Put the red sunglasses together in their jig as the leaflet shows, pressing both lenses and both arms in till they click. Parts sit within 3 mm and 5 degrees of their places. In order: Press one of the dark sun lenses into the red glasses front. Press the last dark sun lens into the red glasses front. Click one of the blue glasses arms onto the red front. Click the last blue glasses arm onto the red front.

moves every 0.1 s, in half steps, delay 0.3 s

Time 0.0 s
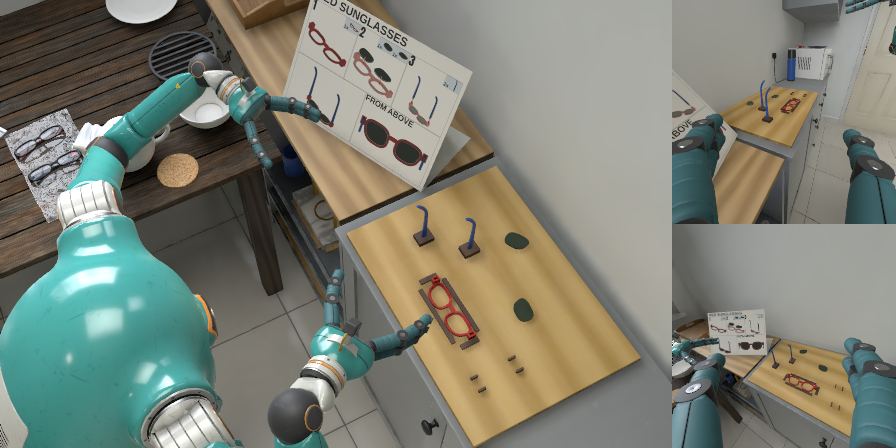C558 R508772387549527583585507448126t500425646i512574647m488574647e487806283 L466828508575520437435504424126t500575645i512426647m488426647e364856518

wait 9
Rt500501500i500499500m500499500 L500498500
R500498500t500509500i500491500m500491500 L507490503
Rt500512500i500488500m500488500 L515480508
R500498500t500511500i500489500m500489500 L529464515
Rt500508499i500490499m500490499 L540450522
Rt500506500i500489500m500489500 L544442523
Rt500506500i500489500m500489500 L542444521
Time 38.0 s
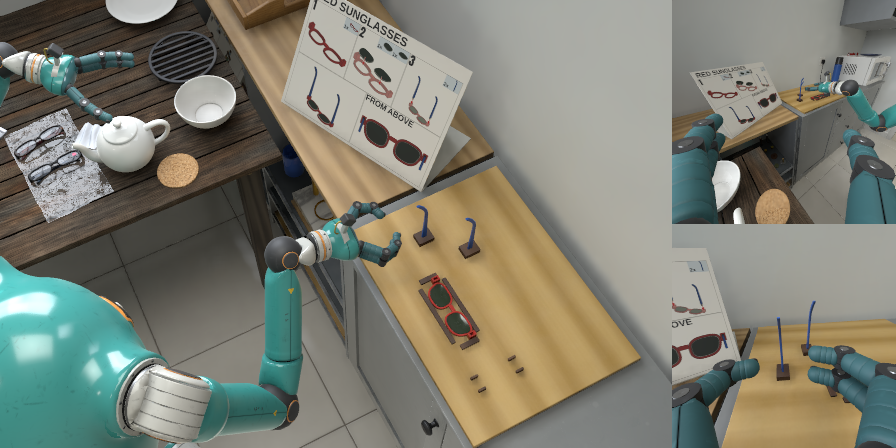C558 R519849466588524541542500409047t500467629i512531631m488531630e458881382 L379811529597520483482504402126t500575645i512426647m488426647e286843489

R513532506e499502494
R509520505
hold
R500502500
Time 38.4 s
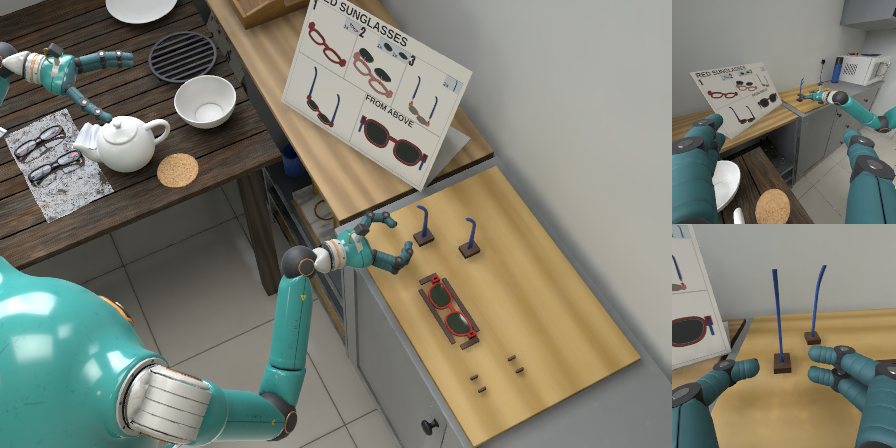C558 R524861469588524541542500409047t500467629i512531631m488531630e457882380 L379811529597520483482504402126t500575645i512426647m488426647e286843489

hold
hold
R500500500
hold
hold
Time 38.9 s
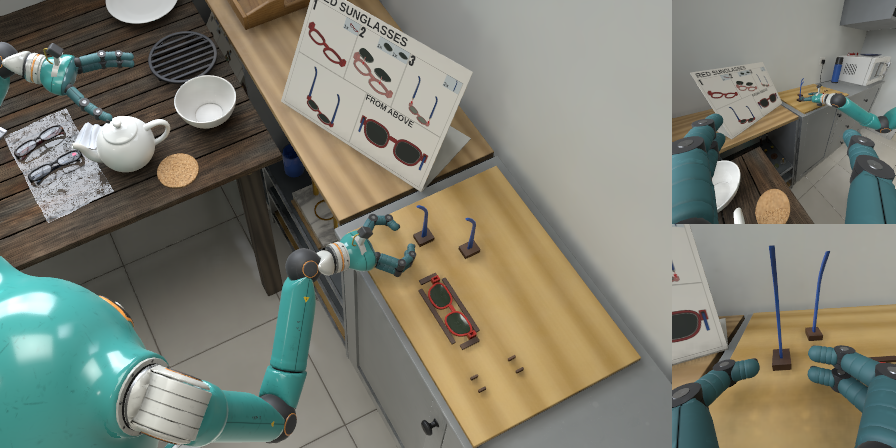C558 R525863469588524541543500410047t500467629i512531631m488531630e457883379 L379811529597520483482504402126t500575645i512426647m488426647e286843489

R513500508t500504500i500495500m500495500
R527500516
R534500519t500506500i500495500m500495500
R536500518498500500500t500505500i500495500m500495500
R533500515i500495500m500495500
R526500512t500503500i500495500m500495500
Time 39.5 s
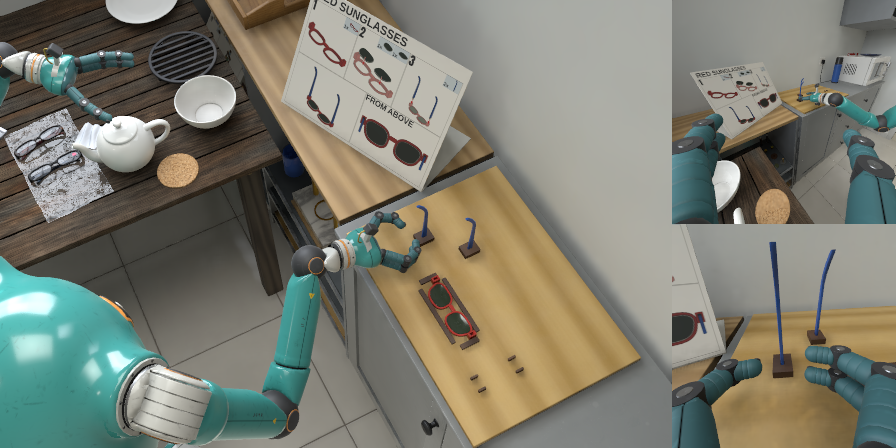C558 R530862472588524541542500409038t500471629i512527631m488527630e459881382 L379811529597520483482504402126t500575645i512426647m488426647e286843489

R518500509i500495500m500495500
R511500506t500503500i500495500m500495500
Rt500503500i500495500m500495500e508496499
Rt500504500i500495500m500495500
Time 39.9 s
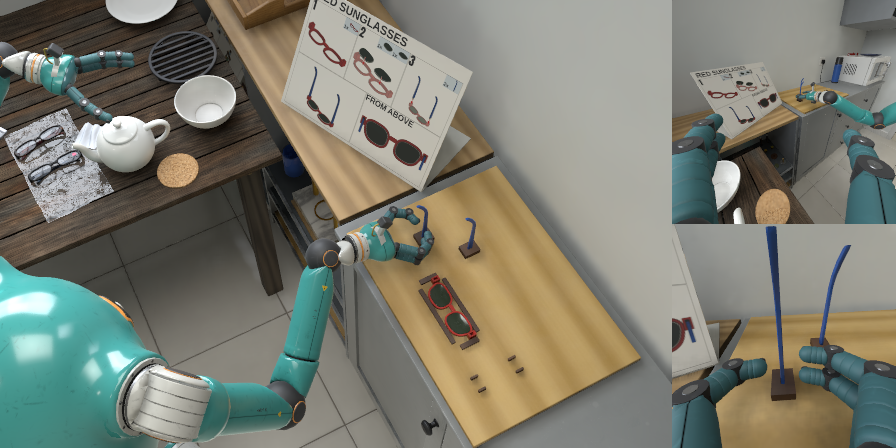C558 R536862475588525541542500409028t500476629i512521631m488521630e462878385 L379811529597520483482504402126t500575645i512426647m488426647e286843489

Rt500504500i500495500m500495500
Rt500504500i500495500m500495500
Rt500504500i500495500m500495500
Rt500504500i500495500m500495500
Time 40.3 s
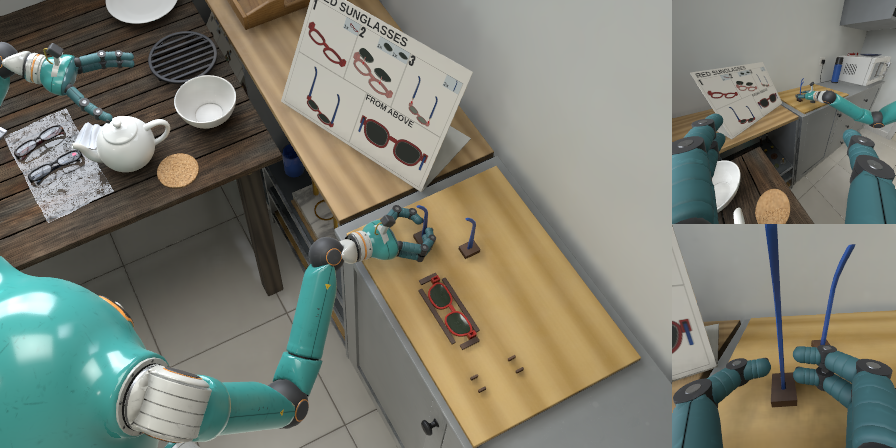C558 R536862475588525541542500409019t500480630i512515631m488515630e463878385 L379811529597520483482504402126t500575645i512426647m488426647e286843489

Rt500505500i500495500m500495500
Rt500505500i500495500m500495500
Rt500505500i500495500m500495500
Rt500505500i500496500
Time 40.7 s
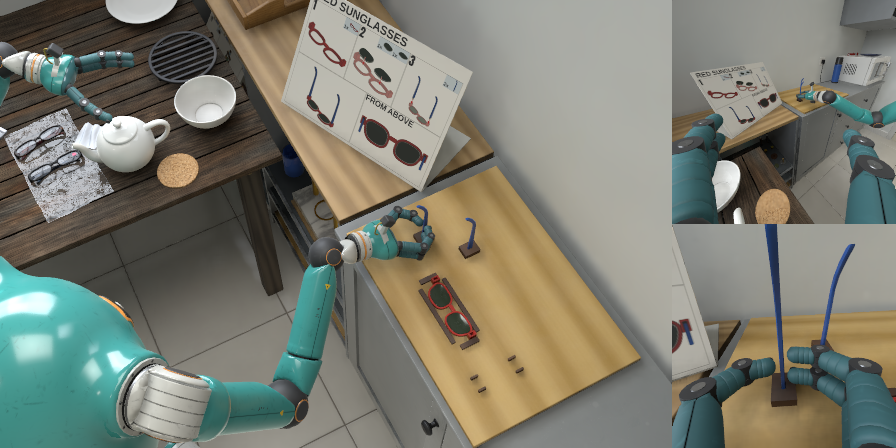C558 R536862475588525541542500409008t500484630i512510631m488509630e463878385 L379811529597520483482504402126t500575645i512426647m488426647e286843489

R500498500t500500499i500499499m500500499
R500494500t500507495i500494496m500495496
R500486500t500514489i500489491m500489492
R501480496t500518486i500485489m500485490
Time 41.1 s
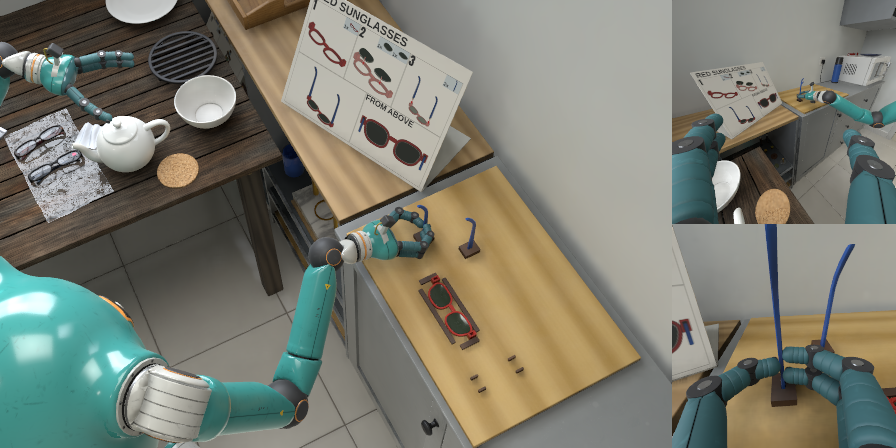C558 R536862475588525541542500409001t500488630i512506631m488506631e463878385 L379811529597520483482504402126t500575645i512426647m488426647e286843489

R504478487t500517487i500486491m500486491
R508478476t500518487i500485491m500485491
R517482455
R523488433e517504444
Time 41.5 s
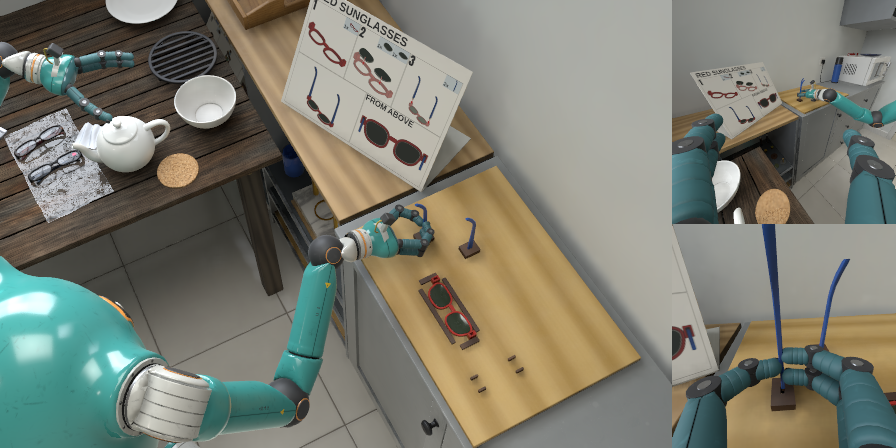C558 R537859474588525541542500409000t500489629i512505630m488505629e464877385 L379811529597520483482504402126t500575645i512426647m488426647e286843489

R528492416e518506426
R533496405e515506418
R534500403e512502413
R534498403e507496412
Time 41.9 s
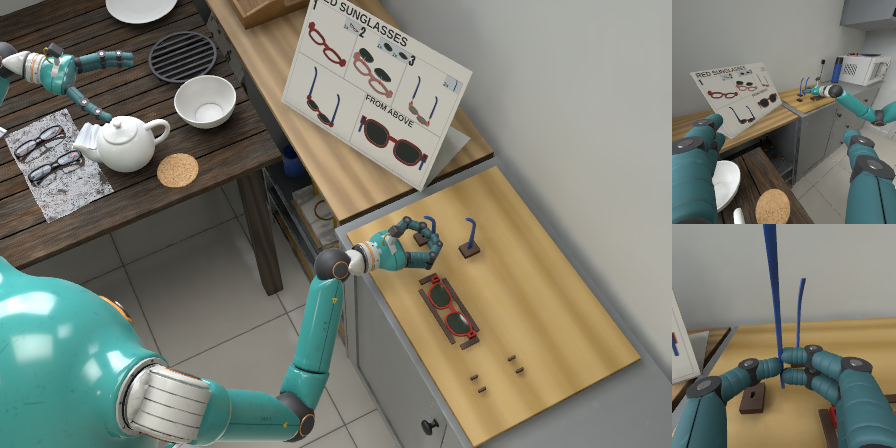C558 R541856460588525541543500409000t500489629i512505630m488505630e467878374 L379811529597520483482504402126t500575645i512426647m488426647e286843489

R532498401e505492412
R532500403500502498500e501490413
R530502412
R525502423
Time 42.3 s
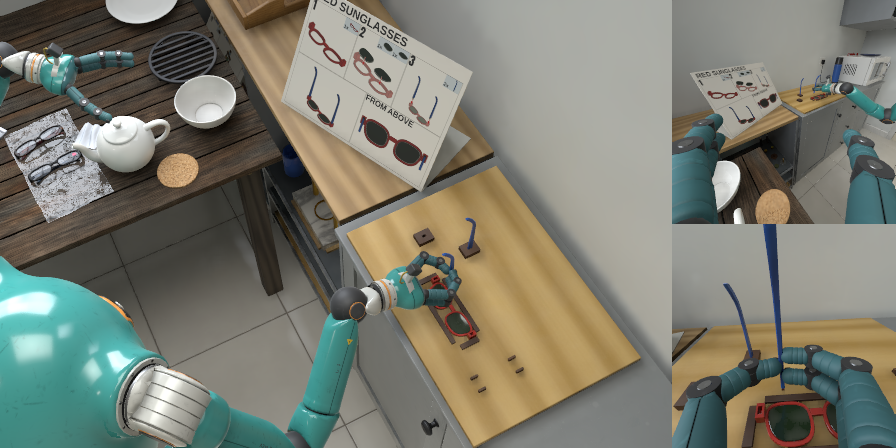C558 R549856439588525541543500410000t500489629i512505630m488505630e470878354 L379811529597520483482504402126t500575645i512426647m488426647e286843489

R521504442
R515506457
R509506472
R506504485
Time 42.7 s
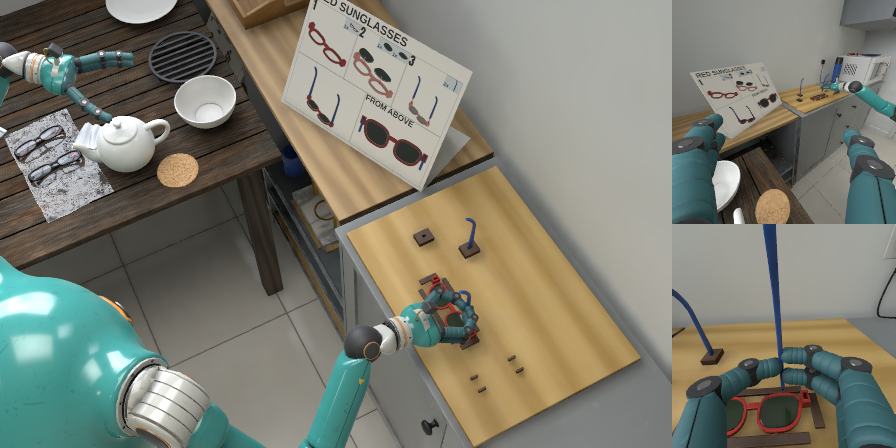C558 R555856422588524541542500409000t500489629i512505630m488505630e469875340 L379811529597520483482504402126t500575645i512426647m488426647e286843489

R503502493
hold
R500500500
hold
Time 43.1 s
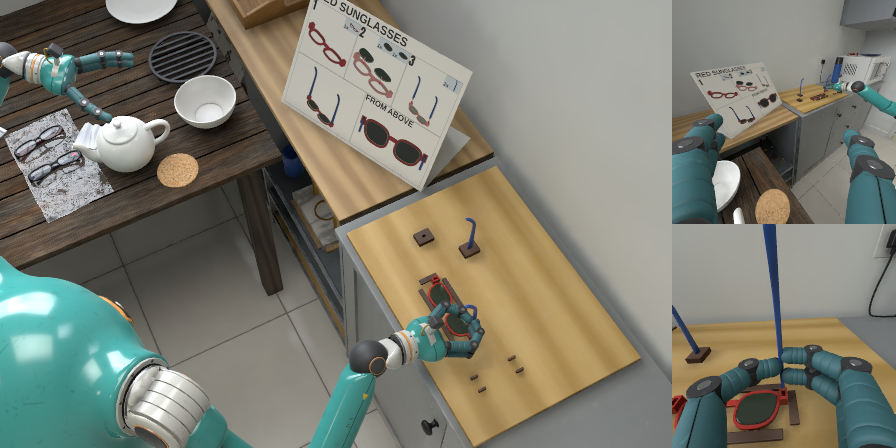C558 R556857418588524541542500409000t500489629i512505630m488505630e468875336 L379811529597520483482504402126t500575645i512426647m488426647e286843489

hold
R500506502500498500500
R501512504498496500500
R500514502
R500510500
R500512500e499500494
